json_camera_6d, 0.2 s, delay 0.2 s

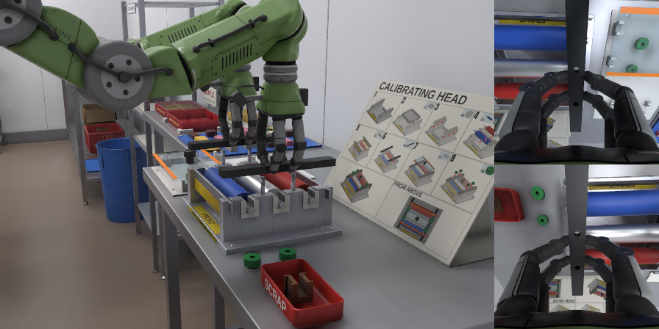R 59 -2 922, 0 96 26, -37 -24 90, 17, tips 19 -15 146, 18 18 146, -18 17 146, -18 -16 146. L -22 -58 1119, 0 96 27, -37 -25 89, 17, tips 19 16 145, 18 -18 146, -18 -17 146, -18 16 145. Base. Camera 381, 0 -96 -27
{"right": {"position": [0.059, -0.002, 0.922], "rotation": [-0.929, 0.101, -0.356, -0.370, -0.244, 0.896], "gripper": 0.017, "thumb": [0.019, -0.015, 0.146], "index": [0.018, 0.018, 0.146], "middle": [-0.018, 0.017, 0.146], "ring": [-0.018, -0.016, 0.146]}, "left": {"position": [-0.022, -0.058, 1.119], "rotation": [-0.928, 0.099, -0.360, -0.373, -0.251, 0.893], "gripper": 0.017, "thumb": [0.019, 0.016, 0.145], "index": [0.018, -0.018, 0.146], "middle": [-0.018, -0.017, 0.146], "ring": [-0.018, 0.016, 0.145]}, "base": [0.000, 0.000, 0.000]}

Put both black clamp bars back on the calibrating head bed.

{"right": {"position": [0.057, 0.000, 0.922], "rotation": [-0.927, 0.101, -0.361, -0.374, -0.245, 0.894], "gripper": 0.003, "thumb": [0.019, 0.011, 0.132], "index": [0.018, -0.020, 0.124], "middle": [-0.018, -0.021, 0.124], "ring": [-0.018, 0.020, 0.124]}, "left": {"position": [-0.025, -0.054, 1.120], "rotation": [-0.931, 0.095, -0.352, -0.364, -0.252, 0.896], "gripper": 0.002, "thumb": [0.019, -0.010, 0.132], "index": [0.018, 0.020, 0.124], "middle": [-0.018, 0.020, 0.124], "ring": [-0.018, -0.020, 0.124]}, "base": [0.000, 0.000, 0.000]}
